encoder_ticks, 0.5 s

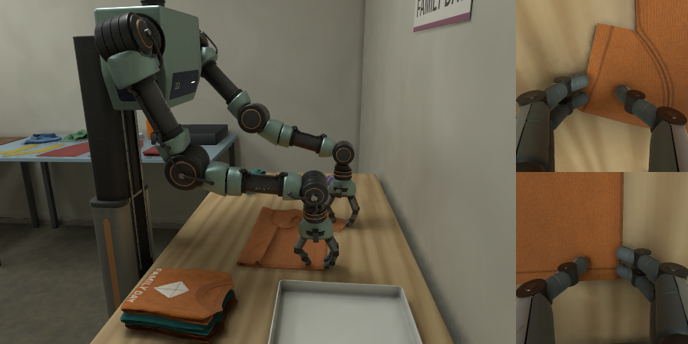R joints 14 -9 70 5 -82 1, 500 -114 19, 4 23 -97, 100 0 4, 33, tips 0 -25 145, 12 25 146, -12 24 146. L joints 36 -5 39 -3 -75 -11, 579 180 18, -1 -2 -100, -97 26 0, 31, tips 0 24 145, 12 -24 147, -12 -24 146. Torso joints 856. Base. Camera 500 -1117 565, -15 95 -28, 99 15 -3
2209,1948,2850,2105,1119,2062,33,0,-25,145,12,25,146,-12,24,146,2459,1990,2487,2016,1194,1921,31,0,24,145,12,-24,147,-12,-24,146,856,0,0,2048

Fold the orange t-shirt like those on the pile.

2187,1947,2877,2106,1124,2057,0,0,1,136,12,2,140,-12,1,140,2433,1991,2527,2015,1177,1918,0,0,0,137,12,-2,140,-12,-3,140,856,0,0,2048
